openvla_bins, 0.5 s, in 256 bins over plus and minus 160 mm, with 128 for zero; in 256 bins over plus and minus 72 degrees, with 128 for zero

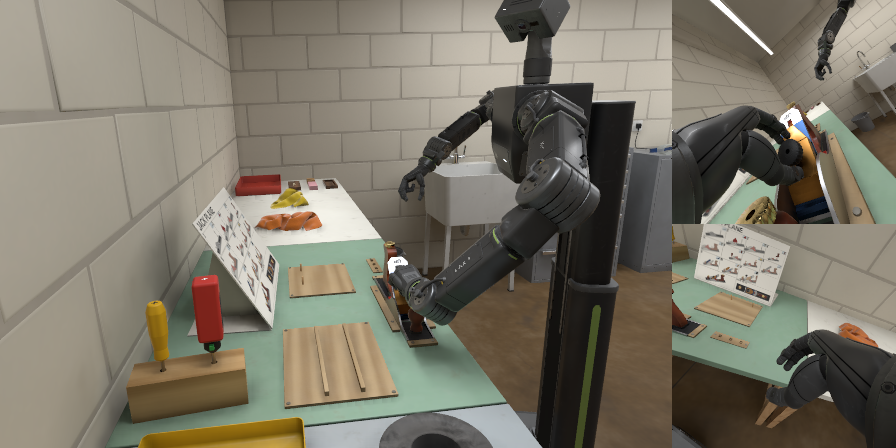R 264 -90 1525, 1 99 -11, -100 2 7, 32, tips 12 17 104, 20 62 105, 5 62 106, -8 34 56, -18 34 49. L 166 154 1053, -6 49 87, 27 85 -46, 41, tips 13 -12 105, 20 -66 106, 6 -66 106, -8 -34 55, -18 -33 50. Base. Camera 1357, -3 -96 -27

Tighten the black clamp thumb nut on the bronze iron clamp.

128 128 128 128 128 128 104 128 128 128 128 128 128 128 128 128 128 128 128 128 128 128 126 128 128 132 87 58 129 128 128 128 128 128 128 128 128 128 128 128 128 128 128 128 128 128 128
